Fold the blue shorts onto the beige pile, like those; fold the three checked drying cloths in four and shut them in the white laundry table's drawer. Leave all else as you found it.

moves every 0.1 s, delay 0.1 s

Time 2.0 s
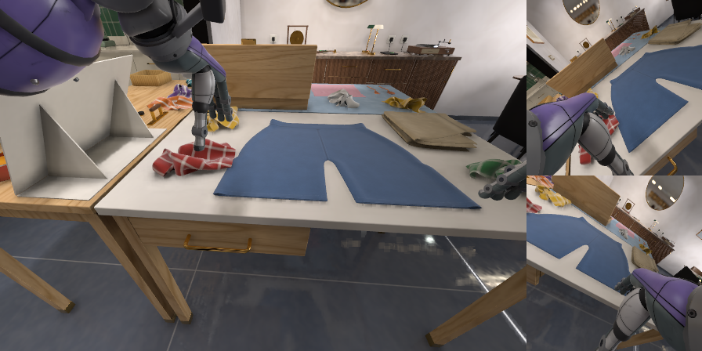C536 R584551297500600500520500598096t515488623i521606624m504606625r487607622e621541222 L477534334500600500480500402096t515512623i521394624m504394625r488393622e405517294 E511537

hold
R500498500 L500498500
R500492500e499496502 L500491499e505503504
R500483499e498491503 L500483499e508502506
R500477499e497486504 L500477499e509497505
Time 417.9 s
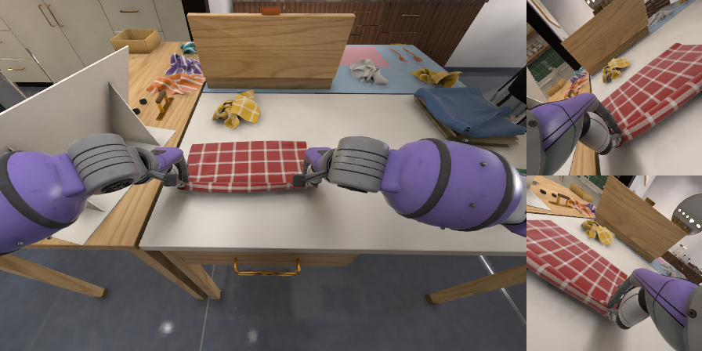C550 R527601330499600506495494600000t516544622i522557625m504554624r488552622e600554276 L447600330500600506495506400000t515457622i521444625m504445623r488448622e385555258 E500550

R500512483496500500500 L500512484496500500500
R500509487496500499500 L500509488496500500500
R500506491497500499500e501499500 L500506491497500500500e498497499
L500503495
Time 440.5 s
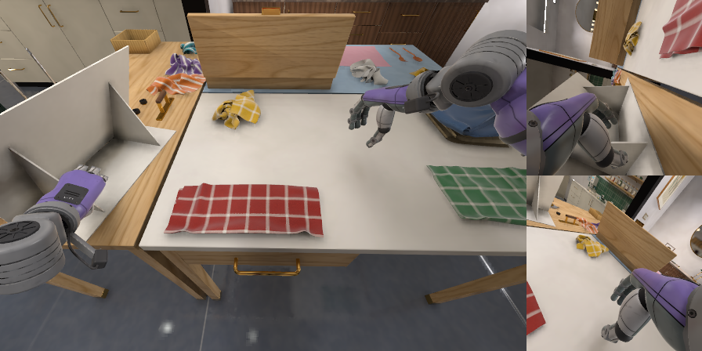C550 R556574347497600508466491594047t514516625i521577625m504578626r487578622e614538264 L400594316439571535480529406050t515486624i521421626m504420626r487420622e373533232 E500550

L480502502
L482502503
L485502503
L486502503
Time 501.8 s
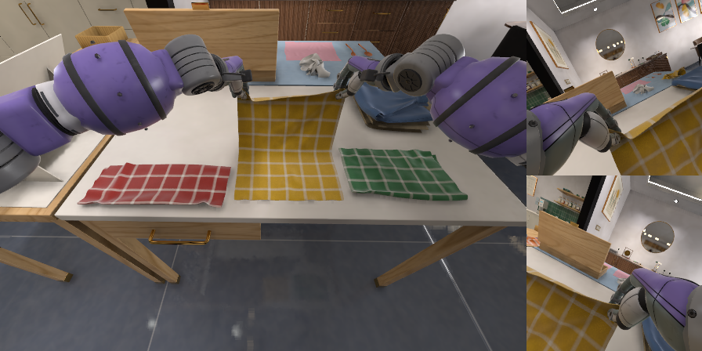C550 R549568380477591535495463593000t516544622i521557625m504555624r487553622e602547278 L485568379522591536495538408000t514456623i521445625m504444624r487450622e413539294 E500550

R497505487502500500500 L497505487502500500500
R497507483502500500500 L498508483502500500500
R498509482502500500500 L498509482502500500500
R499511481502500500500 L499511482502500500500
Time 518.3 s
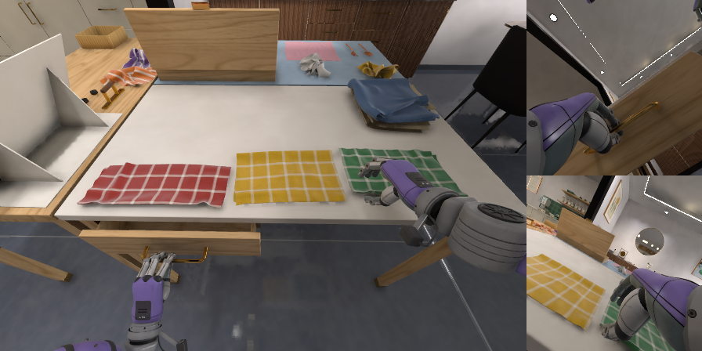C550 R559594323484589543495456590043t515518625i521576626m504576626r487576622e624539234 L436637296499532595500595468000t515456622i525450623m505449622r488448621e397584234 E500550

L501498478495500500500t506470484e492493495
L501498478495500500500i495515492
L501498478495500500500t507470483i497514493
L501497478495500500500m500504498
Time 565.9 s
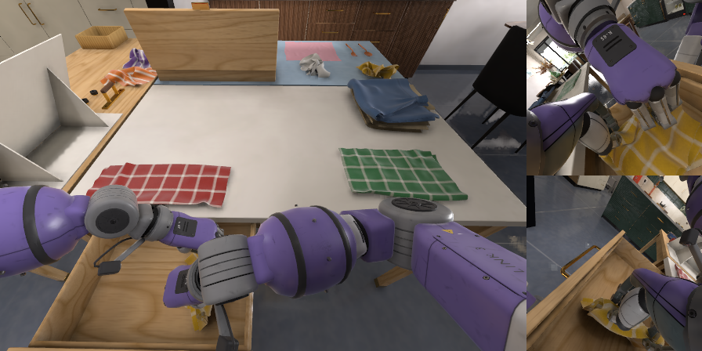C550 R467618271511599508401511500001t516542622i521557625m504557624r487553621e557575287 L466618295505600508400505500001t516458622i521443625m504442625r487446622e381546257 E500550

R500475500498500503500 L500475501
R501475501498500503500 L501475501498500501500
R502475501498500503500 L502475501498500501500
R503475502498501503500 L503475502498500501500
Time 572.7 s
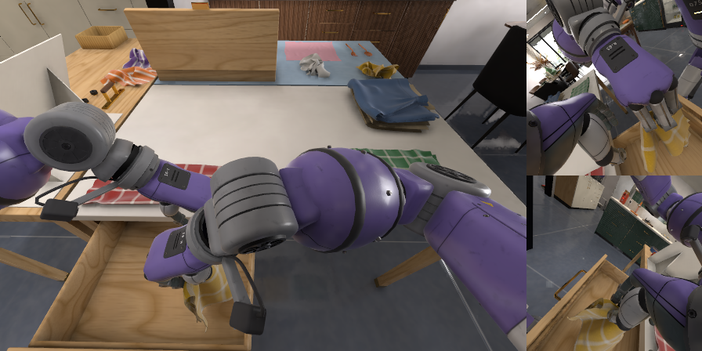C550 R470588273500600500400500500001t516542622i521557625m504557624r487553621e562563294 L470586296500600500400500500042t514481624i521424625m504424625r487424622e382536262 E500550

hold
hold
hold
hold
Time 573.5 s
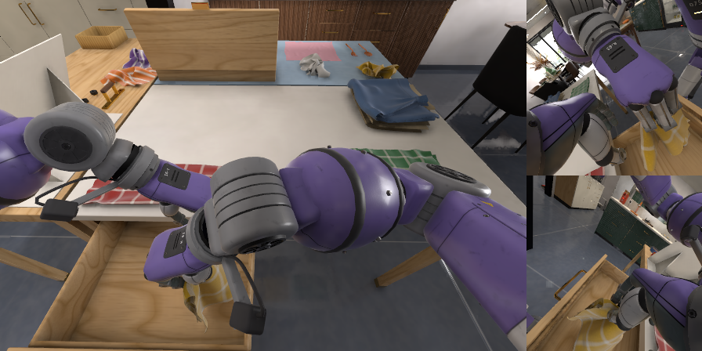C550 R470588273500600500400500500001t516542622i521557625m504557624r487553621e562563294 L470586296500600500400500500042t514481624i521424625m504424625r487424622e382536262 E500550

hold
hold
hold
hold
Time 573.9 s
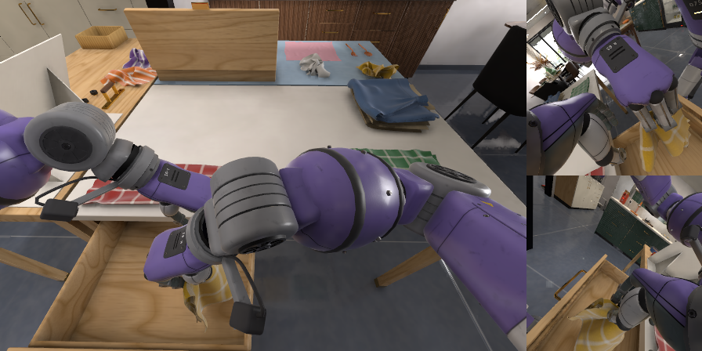C550 R470588273500600500400500500001t516542622i521557625m504557624r487553621e562563294 L470586296500600500400500500042t514481624i521424625m504424625r487424622e382536262 E500550

hold
hold
hold
R502497501 L500497502
R504493503 L500493505
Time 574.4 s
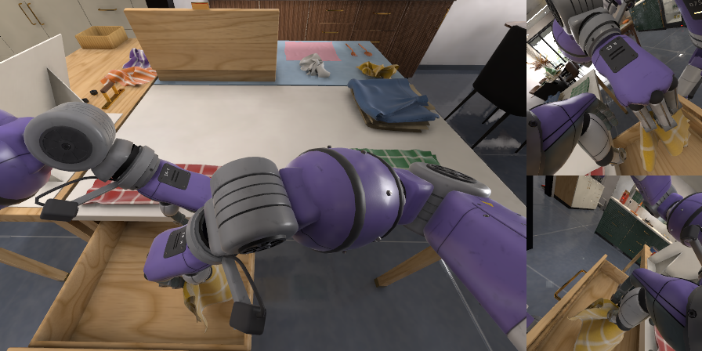C550 R470588273500600500400500500001t516542622i521557625m504557624r487553621e562563294 L470586296500600500400500500042t515481624i521424625m504424625r487424622e382536262 E500550

R507488505 L500488509
R510484506 L500484513
R512481508 L500480516500499500500
R513479510e514483504 L500478518
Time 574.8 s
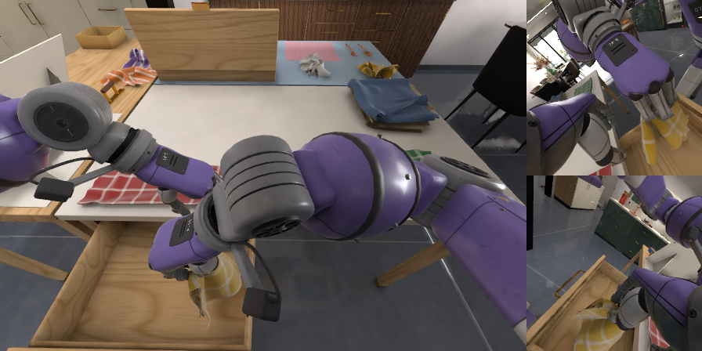C550 R474582275500600500400500500001t516542622i521557625m504557624r487553621e564560295 L470581300500600500400500500042t515481624i521424625m504424625r487424622e382535264 E500550

R515478512e516482503 L500478519500499500500
R516478513e517482502 L500479521500498500500
R517480515e518485500 L501480522
R517481517 L500482523500498500500
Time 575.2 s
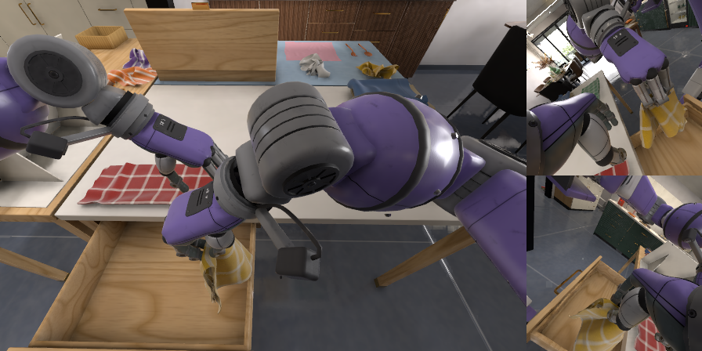C550 R480573280500600500400500500001t516542622i521557625m504557624r487553621e570553296 L469572309500600500400500497042t515481624i521424625m504424625r487424622e385532269 E500550

R517482518 L501484524500497500500
R517484518 L501486524500497500500
R518484520 L501487524500496500500e509493512
R517485520 L502488524500496499500e509493511
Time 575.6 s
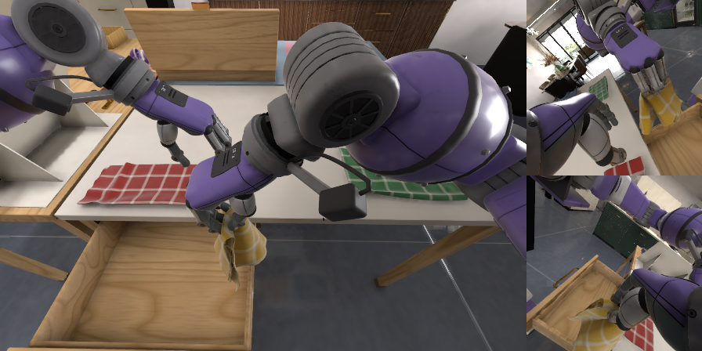C549 R487566287500600500400500500001t516542622i521557625m504557624r487553621e577548295 L470565318501600500400501494042t515481624i521424625m504424625r487424622e389531274 E500550

R516487520 L502489523501496499500
R516488521 L502490523501496499500
R517489523 L503492524500495499500
R517490524 L503492525500495499500
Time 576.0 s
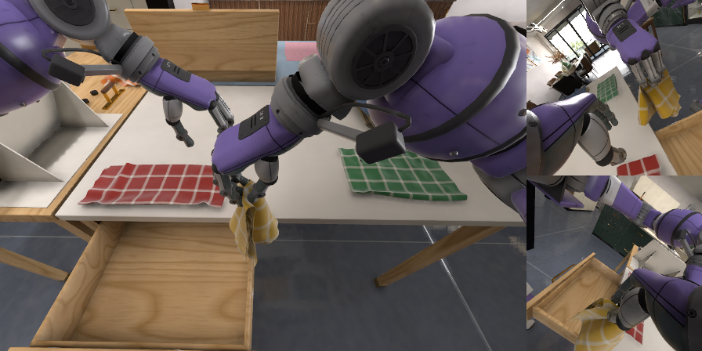C549 R494561296500600500400500500001t516542622i521557625m504557624r487553621e583545293 L471561328502600500401502488042t515481624i521424625m504424625r487424622e393529279 E500550

R516492524 L503495524501496499500
R516494525 L503497525501497499500
R515497526 L503500524501497499500
R514498526 L504500524500497500500e512498510
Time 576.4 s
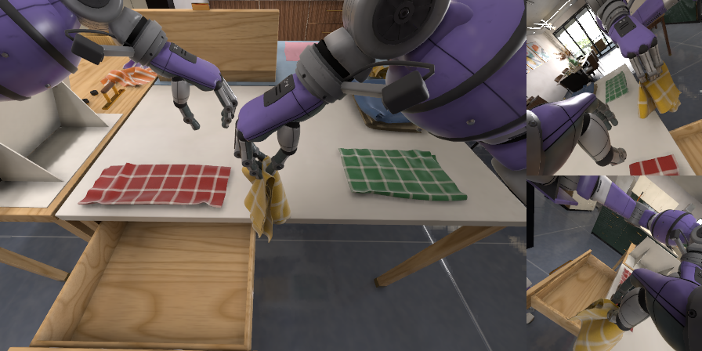C549 R501558306500600500400500500001t516542622i521557625m504557624r487553621e587544291 L472559339504600500402504482042t515481624i521424625m504424625r487424622e397528284 E500550

R513499526 L504501523500497500500e513496511
R513498527 L504500523t500502500i500498500m500498500r500498500
R513499528 L504501523501498499500
R512499528 L505501523501497499500
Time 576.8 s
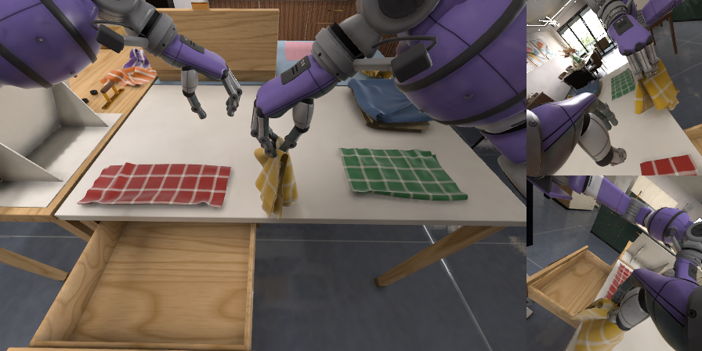C550 R506557317500600500400500500001t516542622i521557625m504557624r487553621e588543291 L474559348504600500402504479044t514482624i521423625m504423625r487423622e403527288 E500550

R512499528 L505503523501497500500
R512499527 L505502522501498500500t501501500
R512499527 L504502522500498500500
R511500527 L504504522500498500500
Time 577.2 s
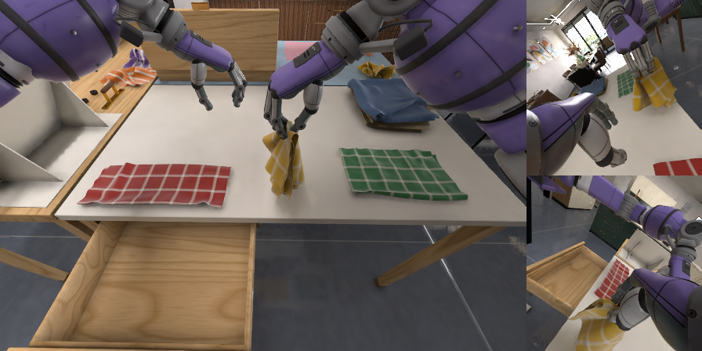C550 R511557329500600500400500500001t516542622i521557625m504557624r487553621e587542292 L476560357505600501403505476046t515483624i521422625m504422625r487422622e410528293 E500550

R511504525 L503508521
R509509522 L502513519501499500500
R507518515 L501518514
R504526508 L500521508
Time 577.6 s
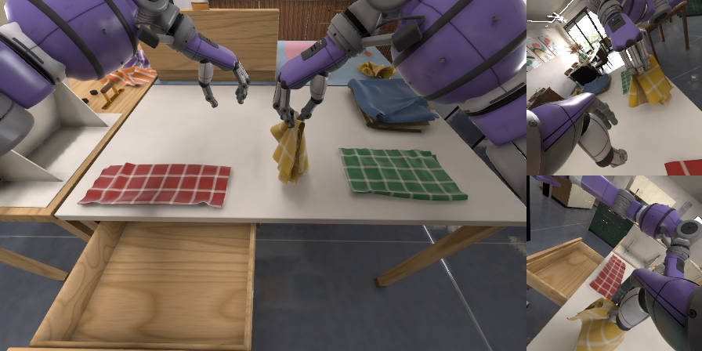C550 R515559338500600500400500500001t516542622i521557625m504557624r487553621e584541293 L477564366505600501404505474046t515484624i521422625m504422625r487422622e418529297 E500550

R502530504e505512495 L500522504e502507499
R501529502 L500520502
R501530500 L500519501
R500530499 L500517500
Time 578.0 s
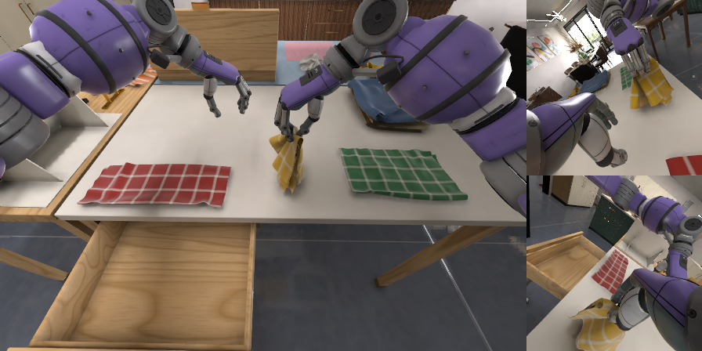C549 R516571340500600500400500500001t516542622i521557625m504557624r487553621e585546292 L477573367505600501404505474046t515484624i521422625m504422625r487422622e419532298 E500550

R500526498 L500513500
R500522497 L500511500
R500517497 L500507500
R500512498 L500504500
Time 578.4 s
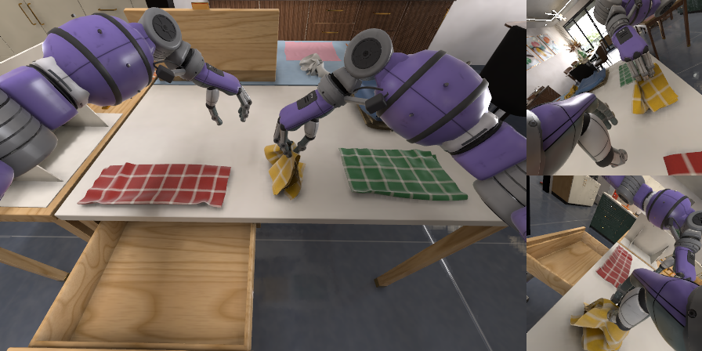C550 R516582339500600500400500500001t516542622i521557625m504557624r487553621e586552289 L477578367505600501404505474046t515484624i521422625m504422625r487422622e420535297 E500550

R500506499 L500502500
hold
R500500500
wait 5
L497500496502500500500
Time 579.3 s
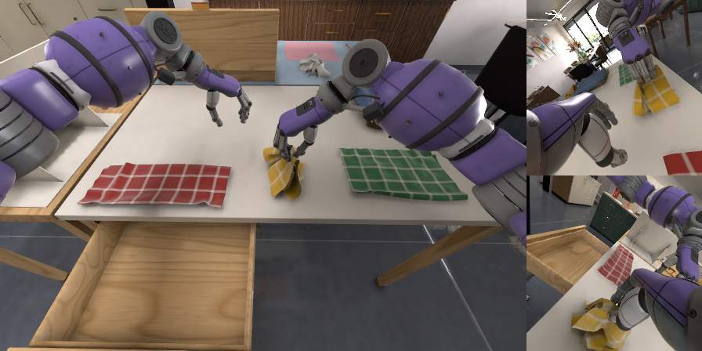C550 R516584339500600500400500500001t516542622i521557625m504557624r487553621e587553288 L477579367505600501404505474046t515484624i521422625m504422625r487422622e420536297 E500550

R499499500 L494500491504501501500
R498497501 L491500486506501502500
R497496501 L489501482507501503500t500499500i500501500m500501500r500501500
R496496502 L487501476510501503500t500496500i500502500
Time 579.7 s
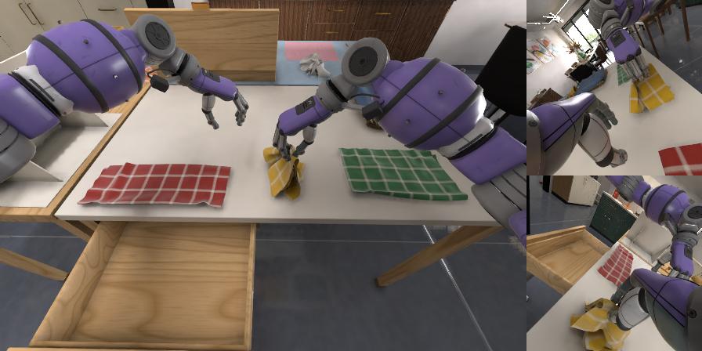C550 R516583339500600500400500500001t516542622i521557625m504557624r487553621e586553289 L474579364503600508403505475046t515484624i521422625m504422625r487422622e414536294 E500550

R495496502 L487500473512502503500t500499500i500501500e464498475
R495496502 L491500471513503504500t500496500i500502500m500501500e467495475
R495496502 L496501471512503504500t500501500i500500501
R495497503 L500503471512503504500
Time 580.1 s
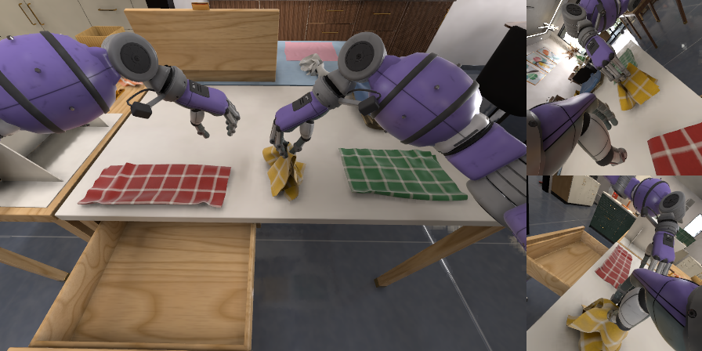C549 R514582340500600500400500500001t516542622i521557625m504557624r487553621e585552290 L470579353497597525402503478042t515481624i521424625m504423625r487423622e400535285 E500550

R494497504 L502503472512503503500
R493497504 L503505470512504503500
R492497504 L504506470512504504500i500500499
R493497505 L506507472512504504500
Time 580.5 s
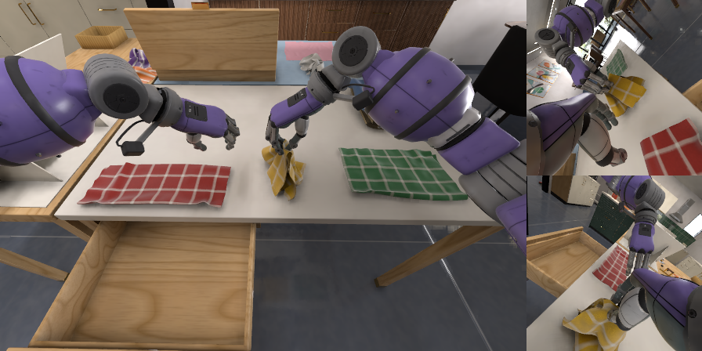C549 R511580341500600500400500500001t516542622i521557625m504557624r487553621e582551292 L470580342495591542401502483044t515482624i521424626m504424625r487423622e391535276 E500550

R493498505 L507508474513504503500
R493498504 L507508477513504502500
R494498504 L508508479513504502500t500499500i500502500m500502500r500502500
R495498504 L510508482513504502500t500496500m500501500
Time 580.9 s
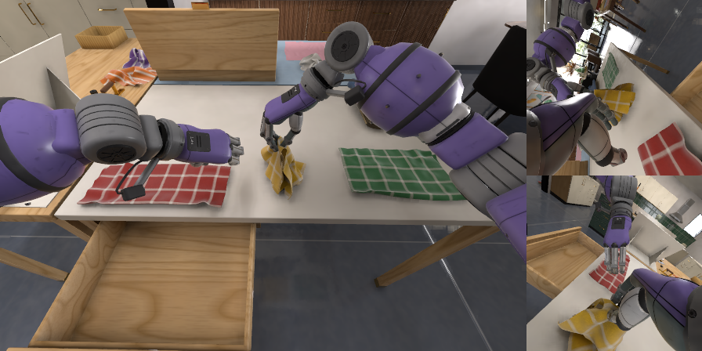C550 R508579343500600500400500500001t516542622i521557625m504557624r487553621e579551293 L473583332494581558401500489043t515482624i521424625m504424625r487423622e387538270 E500550

R495498504 L512509485513504502500t500499500i500501500m500501500
R495498504 L516509488513503501500t500497500i500501500e504516500
R495498503 L521509489513503501500t500501500
R495498503 L526509490513504500500
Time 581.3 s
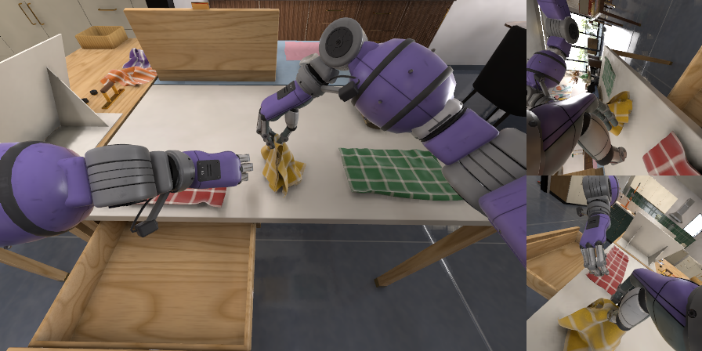C549 R506579345500600500400500500001t516542622i521557625m504557624r487553621e577550295 L479586327495569573400500493040t515480624i521426625m504425625r487425622e387544268 E500550

R496499503 L529510491513504500500t500501500i500499500r500501500
R497499503 L527509493511503500500t500495500i500501500m500501500
R498499502 L523507495510502500500t500499500
R498499501 L517505497507501500500t500496500i500502500
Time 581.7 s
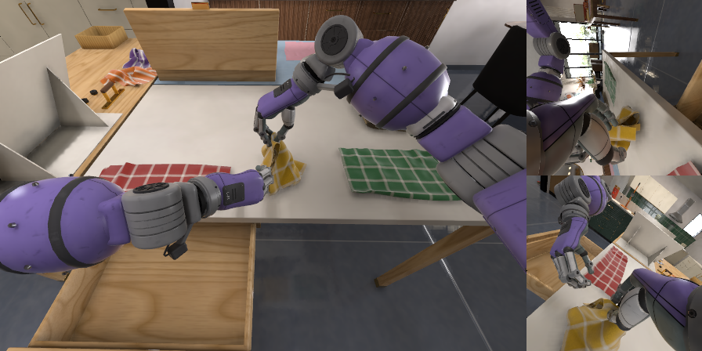C550 R505578346500600500400500500001t516542622i521557625m504557624r487553621e575549296 L490589324499556583400500498038t515479624i521426625m504426625r487425622e393555271 E500550

R498500501 L512504498505501500500t500502500i500500501
R499500501 L507502499i500499500
hold
hold
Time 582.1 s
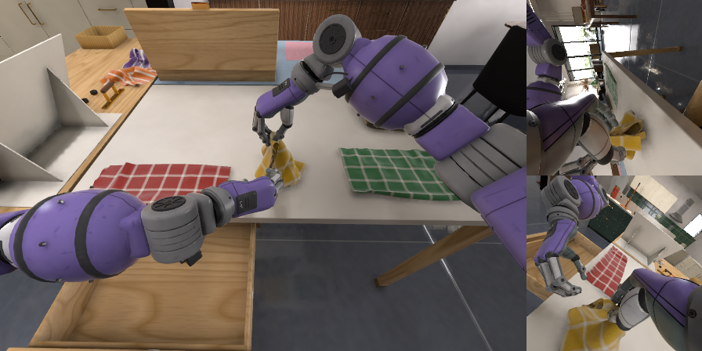C550 R504578346500600500400500500001t516542622i521557625m504557624r487553621e574549296 L495590323500550586400500499038t515479624i521426625m504426625r487425622e397561272 E500550

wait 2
R501498500500501500500 L497498501498499500500
R501497501 L494496502495498500500
R502494502500502501500 L491493503492497500500
R502493502500503501500 L489490504490496500500
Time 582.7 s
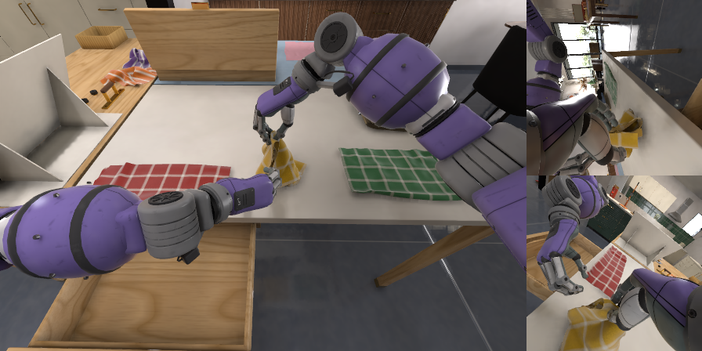C549 R504577347500600500400500501001t516542622i521557625m504557624r487553621e574549296 L493589323498554584400500498039t515480624i521426625m504426625r487425622e397560273 E500550

R503490502500504500500 L486488505487495500500
R503490502500504500500 L483488505485493499500
R503489503500505501500e505492500 L483488506485492498500e493474504
R503489503500505501500 L484488507485492498500e494475504
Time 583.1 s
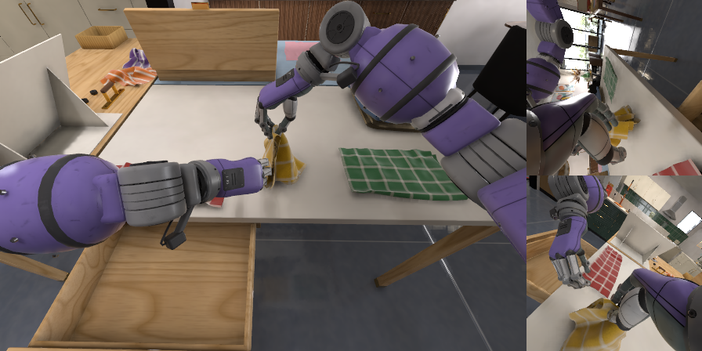C550 R506573347499600500400499506001t516542622i521557625m504557624r487553621e575547296 L487585325492569572401500489039t515480624i521426625m504426625r487425622e394552274 E500550

R503489503500505501500 L486488508485492498500e496480503
R503489503500506501500 L486489508485492497500
R503488504500507501500 L487490508485491497500
R503488504500507501500 L487490509485490497500
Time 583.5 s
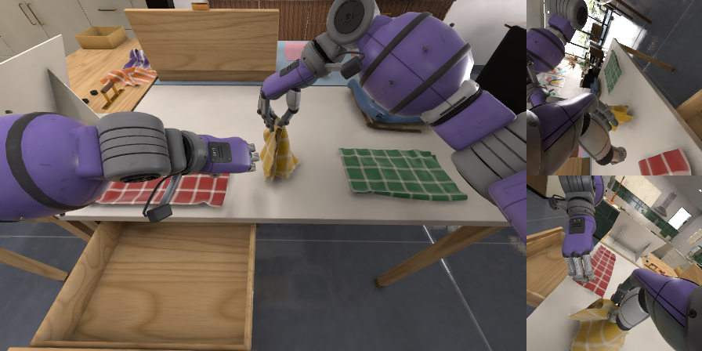C550 R507569349498600500401498515001t516542622i521557625m504557624r487553621e577545296 L480582327488583555402500478039t515480624i521426625m504426625r487425622e392544275 E500550

R503488504501507501500 L488491509487490496500
R503488504501508501500 L488492510488490496500t500502500i500499500m500499500r500499500
R503488504500509501500 L488492510487489495500
R503488504500508502500 L489491510488489495500
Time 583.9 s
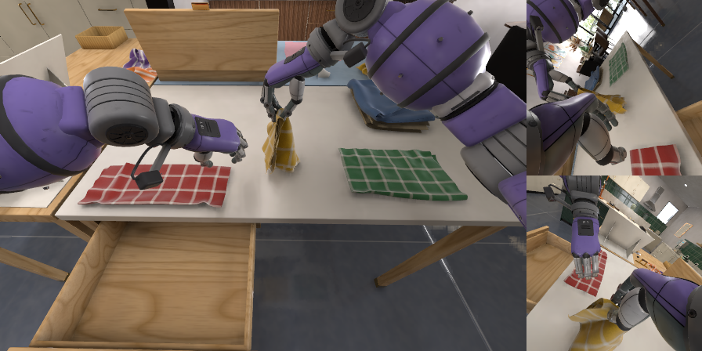C549 R508564351497600501403496525001t515542622i521557625m504557625r487553621e579543296 L475578331486592536407500464040t515481624i521426625m504426625r487425622e391540276 E500550

R503488504501509502500 L489493511488489495500m500499500
R503488504501509502500 L490493511489489494500
R503488504501509502500 L490493511489488494500
R502488505501510502500 L489494511489488494500
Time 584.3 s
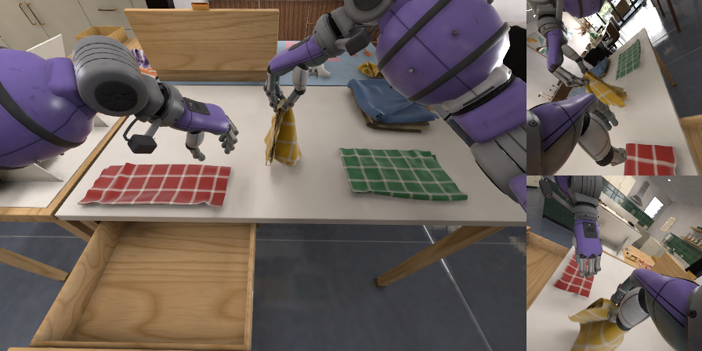C550 R509558353494600503408493539001t515542622i521557625m504557625r487553621e581541295 L470575335490598515415500448042t515482624i521425625m504425625r487425622e392537277 E500550

R502489504501510501500 L490494511490488493500
R502489504501510501500 L491494511490489492500
R502489504501510502500 L491494510490489492500
R501490504501509502500 L492495509490489492500
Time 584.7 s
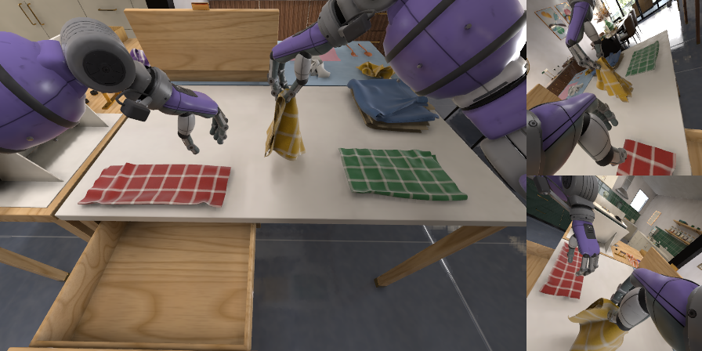C549 R510554354493600505414491550001t515542622i521557625m504557625r487553621e582540295 L467573338499600502423500436042t515482624i521425625m504424625r487425622e392537277 E500550

R500490503501509502500 L492495509491489491500
R500490503501509501500 L492495509491489490500
R500490503501510501500 L492495509492489490500
R500491503501510501500 L492495509492489490500e497499497
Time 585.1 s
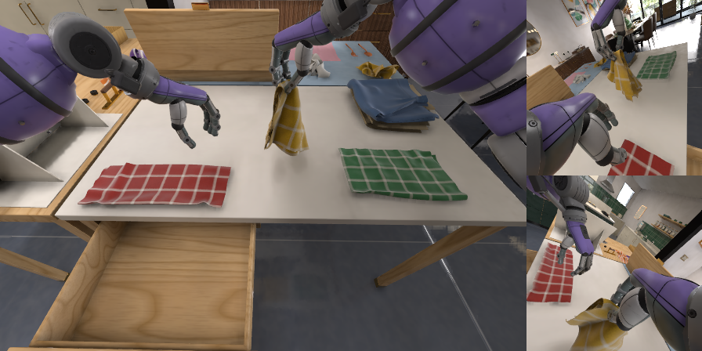C550 R510550356491599507422489561001t515542622i521557625m504557625r487553621e583538295 L465571341513599489434500425042t515482624i521425625m504424625r487425622e391537277 E500550

R500491503502510502500 L492494509492489490500e497498497
R500491503502509502500 L492495509493489490500
R500491503502509501500 L493496508493489489500
R500492503501509501500 L493496507493489489500
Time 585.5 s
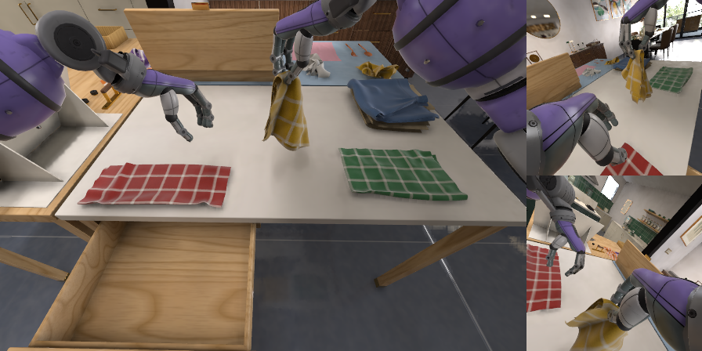C549 R510546357490599511431485571001t515542622i521557625m504557625r487553621e584537295 L462568345529594481447500415042t515482624i521425625m504424625r487425622e390537275 E500550

R500492503501510501500 L493496507494489488500
R500492503502511501500e500493501 L494496507494490488500
R500492502502511501500e500492501 L494496507495490487500
R500491502502511502500 L495497506495490487500
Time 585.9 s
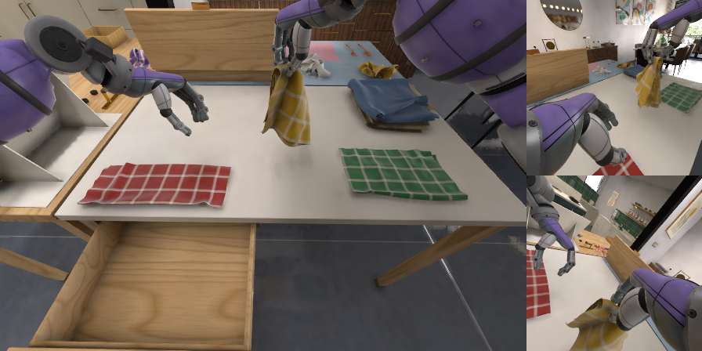C550 R510543358490598514443483580001t515542622i521557625m504557625r487553621e583535295 L460566347548585479460500408042t515482624i521425625m504424625r487425622e389539273 E500550

R500492503502511501500 L495497506495490487500
R499493503502511501500 L496497505495491486500
R499493503502512501500 L497498504496492486500
R500492503502512501500 L498498504496492485500
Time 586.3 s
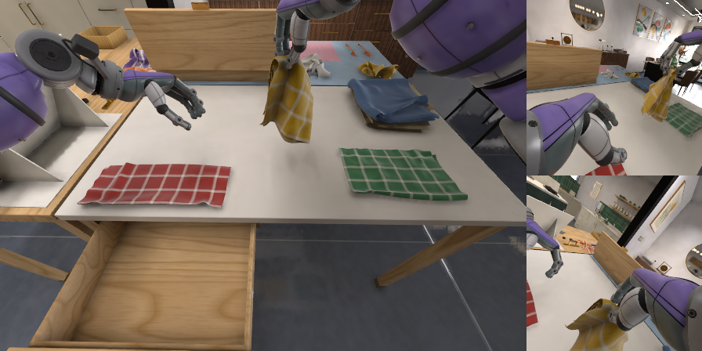C550 R510539360491598519459479589001t515542622i521557625m504557625r487553621e582532296 L459564350568571482474500403042t515482624i521425625m504424625r487425622e387542269 E500550

R500492503502513500500 L499498503497492485500
R500493503502514500500 L500499503497493484500
R499494502502514500500 L500500502497494484500
R499494502502514500500 L500499503497494484500t500501500i500498500m500499500r500498500
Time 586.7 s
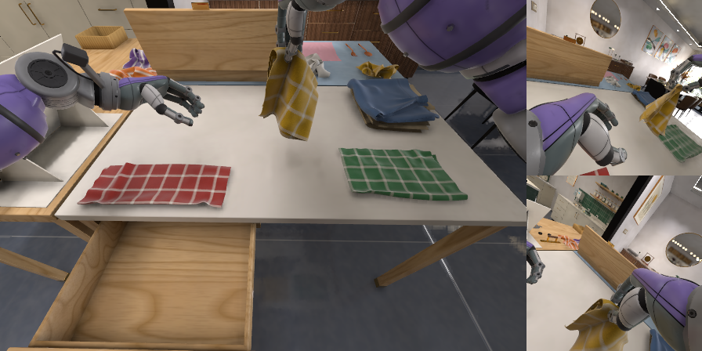C549 R510537361494597522474477594001t514542622i521557625m504557625r487553621e580530297 L459563351582556486483500401042t515482624i521425625m504424625r487425622e386545266 E500550

R499495502502513500500 L500499502498494486500e498507493
R499496502501511500500 L501500501499495488500
R500496502501508500500 L501500501499496490500t500501500
R500497501501506500500 L501500501499498493500
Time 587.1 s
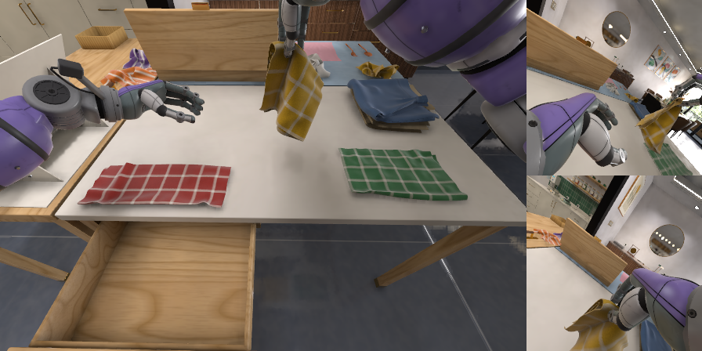C549 R510535362498597525491475596001t514542622i521557625m504557625r487553621e576528299 L460562352592539491491500400044t515482624i521423625m504424625r487423622e385549264 E500550

hold
L500501500500500499500
L500500500
hold
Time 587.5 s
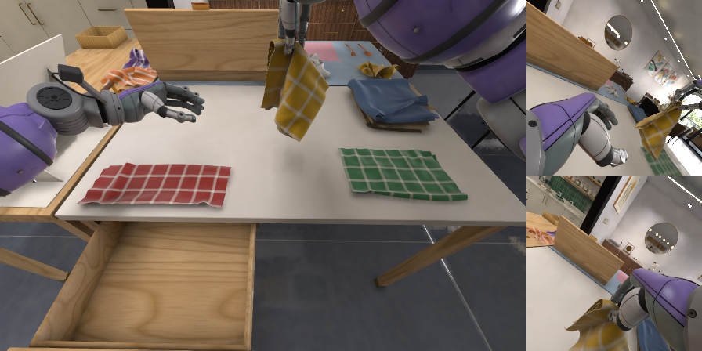C550 R510534362499597526495474596001t514542622i521557625m504557625r487553621e575528299 L460562352594534492492500400045t515483624i521423625m504424625r487423622e385551263 E500550

hold
hold
hold
hold
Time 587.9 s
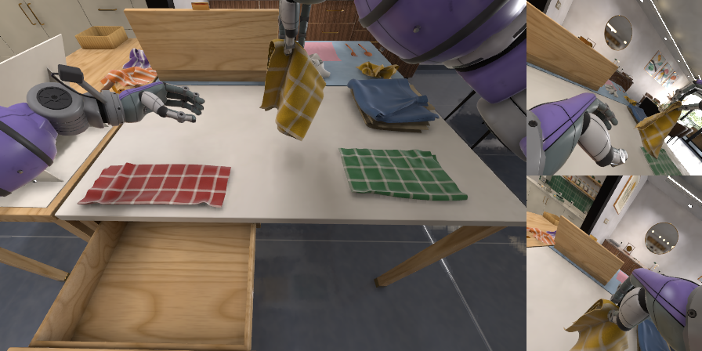C550 R510534362499597526494474596001t514542622i521557625m504557625r487553621e575528299 L460562352594534492492500400045t515483624i521423625m504424625r487423622e385551263 E500550

hold
hold
hold
hold
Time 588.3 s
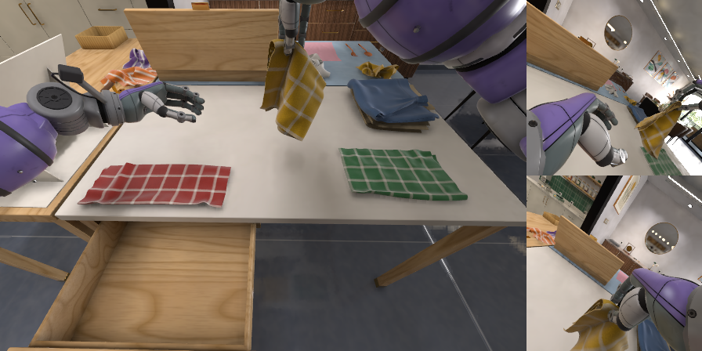C550 R510534362499597526494474596001t514542622i521557625m504557625r487553621e575528299 L460562352594534492492500400045t515483624i521423625m504424625r487423622e385551263 E500550

hold
hold
hold
hold
